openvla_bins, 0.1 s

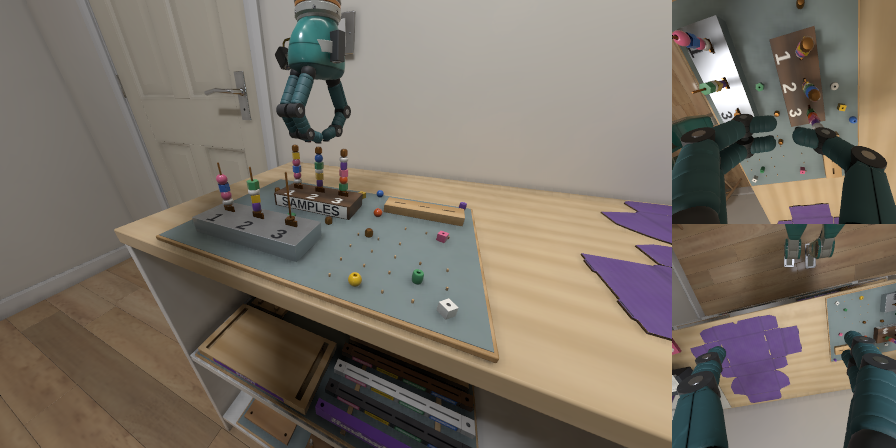R 292 -187 -63, 0 88 48, -83 -27 49, 126, tips 0 -75 146, 12 74 147, -12 74 147. L -26 -130 356, -2 90 44, 66 -32 68, 15, tips 0 17 129, 12 -15 131, -12 -15 131. Base. Head 34 29. Camera 193, 0 -88 -48

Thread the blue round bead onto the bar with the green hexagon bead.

128 128 128 128 128 128 255 128 128 128 128 128 128 128 128 128 144 123 139 127 122 125 29 128 128 128 128 128 128 128 128 128 128 128 128 128 128
